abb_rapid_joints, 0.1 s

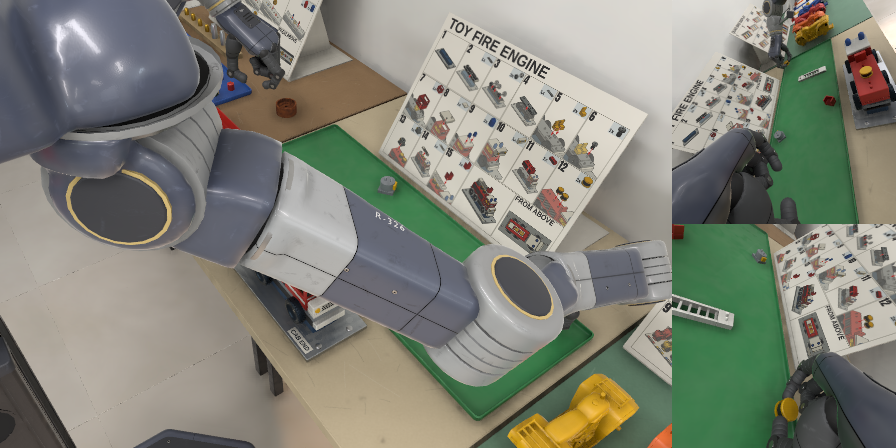R joints 36 61 -89 28 116 -55 -85, 607 -279 23, 0 0 -100, 51 86 0, 10, tips 18 29 107, 18 62 108, 6 45 63, -10 42 56, -22 42 51. L joints 36 29 -7 94 46 -115 -69, 439 290 191, 0 0 -100, -47 88 0, 19, tips 16 -23 106, 17 -71 108, 6 -43 74, -10 -40 66, -21 -39 60. Torso joints 694. Base. Camera -5 -564 748, 43 59 -68, 81 -58 1
T_ROB_R: MoveAbsJ [35.8,61.5,-88.6,28.1,115.8,-55.1,-85.4], vmax, fine, tool0;
T_ROB_R: g_MoveTo 9.6;
T_ROB_R: Set_thumb [17.6,28.9,107.5];
T_ROB_R: Set_index [18.5,62.3,108.4];
T_ROB_R: Set_middle [6.4,44.7,62.7];
T_ROB_R: Set_ring [-10.1,42.0,56.3];
T_ROB_R: Set_little [-21.8,41.6,50.9];
T_ROB_L: MoveAbsJ [36.2,28.6,-7.2,94.1,45.9,-115.1,-68.6], vmax, fine, tool0;
T_ROB_L: g_MoveTo 18.8;
T_ROB_L: Set_thumb [16.4,-23.2,106.4];
T_ROB_L: Set_index [16.8,-70.7,107.6];
T_ROB_L: Set_middle [6.3,-43.4,74.1];
T_ROB_L: Set_ring [-10.0,-40.4,65.8];
T_ROB_L: Set_little [-21.2,-38.7,59.9];
Set_torso [694.0];
Set_base [0.0,0.0,0.0];

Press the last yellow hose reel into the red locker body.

T_ROB_R: MoveAbsJ [44.5,61.9,-94.5,46.3,109.6,-48.9,-71.4], vmax, fine, tool0;
T_ROB_R: g_MoveTo 0.0;
T_ROB_R: Set_thumb [18.5,38.8,102.9];
T_ROB_R: Set_index [20.0,51.7,103.1];
T_ROB_R: Set_middle [6.4,44.2,63.3];
T_ROB_R: Set_ring [-10.6,41.5,56.8];
T_ROB_R: Set_little [-21.4,41.7,50.7];
T_ROB_L: g_MoveTo 18.9;
T_ROB_L: Set_thumb [16.6,-22.7,106.9];
T_ROB_L: Set_index [16.7,-70.8,107.6];
T_ROB_L: Set_middle [6.3,-43.8,73.5];
T_ROB_L: Set_ring [-10.0,-40.4,65.4];
T_ROB_L: Set_little [-20.9,-38.6,59.9];
